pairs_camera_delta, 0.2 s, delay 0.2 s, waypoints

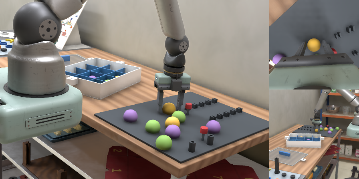R 117 65 1365, -8 95 31, 96 -1 28, 58. Base. Camera 499, 8 -95 -31

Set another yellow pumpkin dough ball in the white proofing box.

position x=+0 y=+0 z=+0 rotation rx=-0.4 ry=+0.0 rz=-0.1 grip=-3 | base forward=+0 left=+0 turn_left=+0.0
